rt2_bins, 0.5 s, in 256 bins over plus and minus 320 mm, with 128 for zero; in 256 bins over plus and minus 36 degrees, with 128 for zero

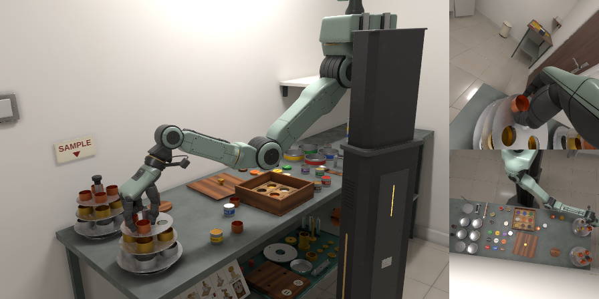R 38 765 157, 0 0 -100, -22 98 0, 24, tips 19 26 149, 20 84 150, 8 54 76, -13 52 68. Camera -949 967 657, 86 -42 -28, -44 -89 -4

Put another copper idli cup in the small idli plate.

0 129 122 143 129 126 132 168 128 123 128 128 133 128 128 128 131 128 127 131
